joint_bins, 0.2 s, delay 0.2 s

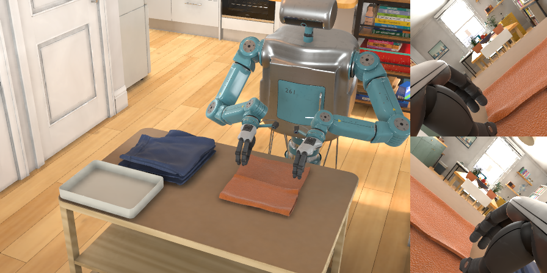R joints 49 17 -47 111 -8 -79 52, 612 -74 858, 44 5 -90, 90 0 44, 26, tips 15 27 125, 21 67 125, 4 68 125. L joints 64 37 -65 115 4 -74 71, 614 127 857, 45 -5 -89, -89 1 -45, 26, tips 15 -26 124, 21 -67 126, 4 -68 125. Torso joints 198. Base. Camera 2146 480 1829, -80 -37 -47, -42 91 0

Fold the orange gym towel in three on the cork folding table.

128 128 128 129 128 128 128 68 128 128 128 128 128 128 128 128 128 128 128 128 128 128 128 128 71 128 128 128 128 128 128 128 128 128 128 128 128 128
